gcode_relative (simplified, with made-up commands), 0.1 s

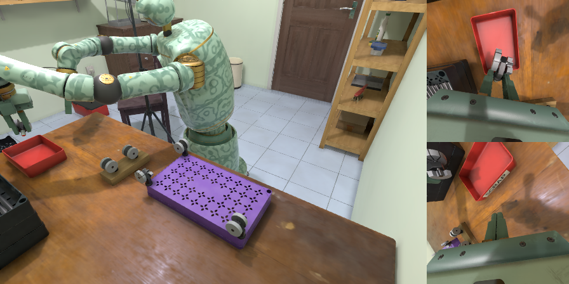R 625 146 129, 19 44 -88, 16 -89 -42, 0. L 730 294 156, 3 -8 -100, -97 -23 -1, 20. Base. Camera 377 1095 549, -28 -77 -57, -94 34 0

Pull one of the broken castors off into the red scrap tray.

T1 G91 G1 X0.0 Y0.0 Z0.0 A0.0 B0.0 C0.0 S5.0
T2 G91 G1 X-1.2 Y-2.6 Z-3.9 A0.0 B0.0 C1.5 S0.4
